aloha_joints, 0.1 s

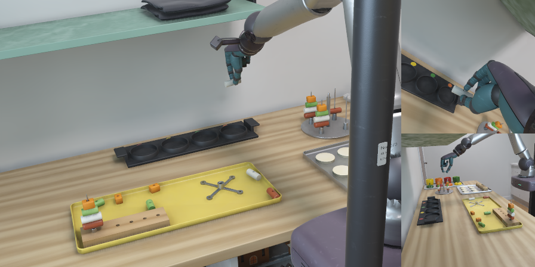R joints 6 28 13 87 -33 17 31, 703 45 1051, 26 0 -97, 97 -1 26, 3, tips 15 34 124, 16 60 126, 7 44 68, -10 41 61, -21 40 55. Torso joints 637. Base. Camera -553 526 1498, 87 -26 -41, -32 -94 -9
[0.101, 0.481, 0.229, 1.512, -0.573, 0.291, 0.541, 0.03, 0.015, 0.034, 0.124, 0.016, 0.060, 0.126, 0.007, 0.044, 0.068, -0.010, 0.041, 0.061, -0.021, 0.040, 0.055, 0.637, 0.000, 0.000, 0.000]

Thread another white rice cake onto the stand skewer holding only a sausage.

[0.475, 0.559, 0.523, 1.456, -0.438, 0.298, 0.198, 0.00, 0.016, 0.037, 0.123, 0.016, 0.057, 0.125, 0.007, 0.044, 0.069, -0.010, 0.041, 0.061, -0.020, 0.040, 0.056, 0.637, 0.000, 0.000, 0.000]
